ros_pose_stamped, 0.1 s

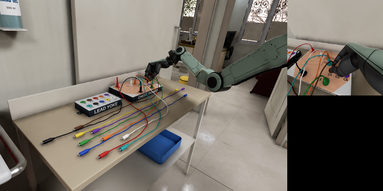R 770 121 83, -19 57 -80, 95 32 0, 0, tips 19 44 148, 21 70 150, 8 54 76, -14 51 67. Base. Camera -114 749 424, 76 -52 -40, -53 -85 9
pose: {position: {x: 0.7703, y: 0.1214, z: 0.0833}, orientation: {x: -0.554, y: -0.770, z: -0.185, w: 0.258}}
gripper: {position: 0.0000}
thumb: {thumb_x: 0.0193, thumb_y: 0.0437, thumb_z: 0.1484}
index: {index_x: 0.0215, index_y: 0.0696, index_z: 0.1499}
middle: {middle_x: 0.0081, middle_y: 0.0539, middle_z: 0.0755}
ring: {ring_x: -0.0135, ring_y: 0.0514, ring_z: 0.0672}
base: {forward: 0.0000, left: 0.0000, turn_left: 0.000}

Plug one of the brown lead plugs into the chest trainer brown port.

pose: {position: {x: 0.7695, y: 0.1239, z: 0.0828}, orientation: {x: -0.554, y: -0.770, z: -0.182, w: 0.259}}
gripper: {position: 0.0001}
thumb: {thumb_x: 0.0223, thumb_y: 0.0627, thumb_z: 0.1413}
index: {index_x: 0.0246, index_y: 0.0508, index_z: 0.1426}
middle: {middle_x: 0.0080, middle_y: 0.0539, middle_z: 0.0762}
ring: {ring_x: -0.0136, ring_y: 0.0520, ring_z: 0.0679}
